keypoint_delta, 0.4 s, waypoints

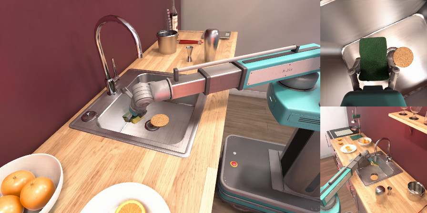R -160 522 611, -35 84 41, 69 -7 72, 52. Camera 1396, -5 62 79, 100 8 0

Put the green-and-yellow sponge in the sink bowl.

R504510513550528438549539427
